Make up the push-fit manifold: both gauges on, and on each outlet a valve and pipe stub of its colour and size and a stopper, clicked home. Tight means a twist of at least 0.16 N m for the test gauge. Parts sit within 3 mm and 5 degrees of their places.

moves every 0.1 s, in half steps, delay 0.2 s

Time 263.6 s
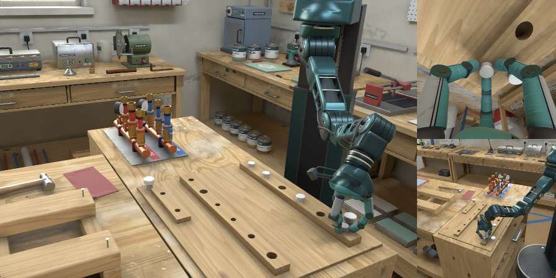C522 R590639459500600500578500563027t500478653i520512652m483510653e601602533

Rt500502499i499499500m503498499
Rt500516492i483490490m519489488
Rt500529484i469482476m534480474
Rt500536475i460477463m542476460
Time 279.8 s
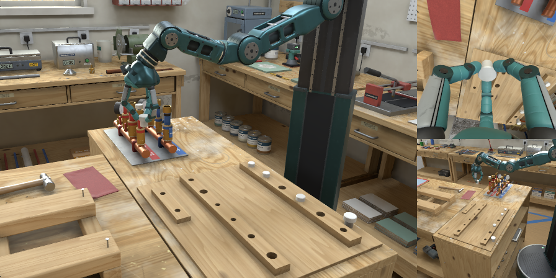C522 R456596533499600501597501524025t500482651i518510651m480511651e531552567

R506478610502524500500i459479465m541478466
R515482609500524500500i459479465m541479466
R523482608500524498500i459479465m541479466
R531484605500524498500i459479465m541479466
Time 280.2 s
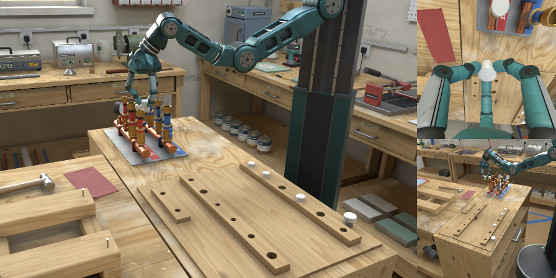C522 R456592555499600501600501507025t500482651i518510651m480511651e530560577

R536486600500524498500i459479465m541479466
R541492587500522498500i459480465m541479466
R536494570500518498500i459480465m541479466
R529498550500514500500i459480465m541479466
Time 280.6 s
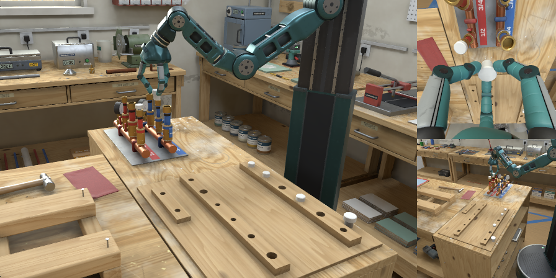C522 R462589577499600500599501489025t500482651i518510651m480511651e532568587

R521504533500508500500i459480465m541479466
R512506516500504498500i459480465m541479466
R505502505i459480465m541479466
R500500500i459480465m541479466
